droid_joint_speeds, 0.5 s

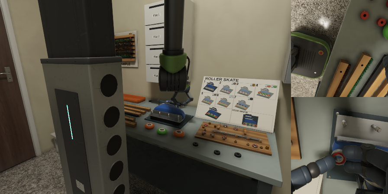R joints -28 2 96 -41 -105 -84, 446 -110 124, 0 -1 -100, -22 98 -1, 9, tips 0 -14 128, 12 12 130, -12 13 130. L joints 75 -16 120 35 -84 121, 220 502 165, 0 0 -100, 97 24 0, 126, tips 0 75 145, 12 -74 147, -12 -74 147. Torso joints 710. Base. Camera -413 -450 426, 79 55 -26, 57 -82 -3

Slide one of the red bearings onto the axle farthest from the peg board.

[-0.59, 0.32, -0.46, 0.04, 0.01, 0.22, 1.00, 0.000, 0.000, 0.000, 0.000, 0.000, 0.000, 0.000, 0.000, 0.000, 0.00, 0.00, 0.00, 0.00, 0.00, 0.00, 0.00, 0.000, 0.000, 0.000, 0.000, 0.000, 0.000, 0.000, 0.000, 0.000, 0.000, 0.000, 0.000, 0.000]
